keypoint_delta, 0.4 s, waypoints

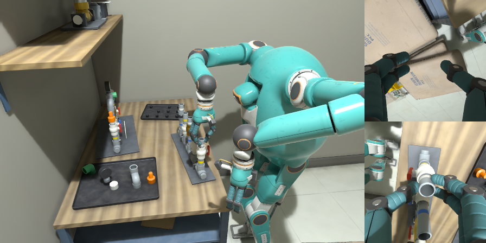R 66 560 841, -5 100 -2, -91 -6 -40, 17, tips 0 -17 144, 12 17 146, -12 18 146. L 160 603 563, 0 100 1, 51 -1 86, 48, tips 0 33 145, 12 -32 146, -12 -32 147. Base. Camera 745, -1 49 87, 100 3 0

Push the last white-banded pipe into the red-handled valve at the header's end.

R500490500517502509482500494t500490501i500510501m500510501 L500500500497499496502499504t500500500i500500500m500500500
